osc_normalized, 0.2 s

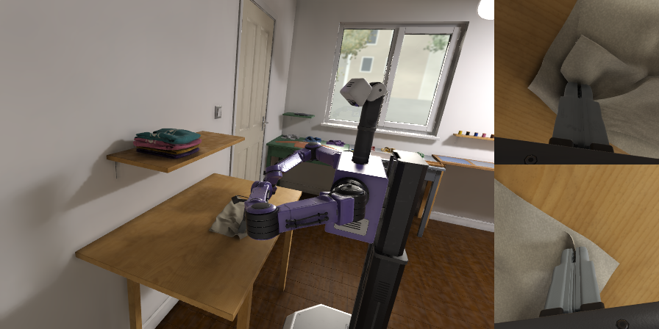R 492 -200 24, 33 -23 -92, -70 -71 -7, 2. L 468 122 25, 34 3 -94, 32 -94 9, 2. Base. Camera 103 1086 638, 34 -89 -29, -92 -37 7

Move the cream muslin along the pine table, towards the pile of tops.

[0.000, 0.000, 0.000, 0.000, 0.000, 0.000, 1.00, 0.000, 0.000, 0.000, 0.000, 0.000, 0.000, 1.00, 0.000, 0.000, 0.000]
